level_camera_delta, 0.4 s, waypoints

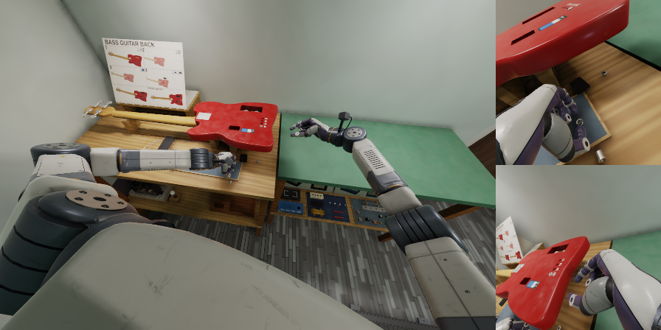R 193 471 532, -91 41 7, 8 0 100, 10, tips 15 29 125, 16 65 125, 6 44 74, -10 40 66, -21 39 59. L -72 625 438, 28 96 -8, -28 0 -96, 11, tips 17 -29 106, 18 -65 108, 6 -44 74, -10 -40 66, -22 -39 60. Base. Head 26 53. Camera 1440, 0 80 60, 100 0 0

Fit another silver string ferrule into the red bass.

R500500500500500500501t500500500i499500501m500500500r500500500l500500500 L498502501505500518499t500500500i500500500m500500500r500500500l500500500 B500500500 E499500
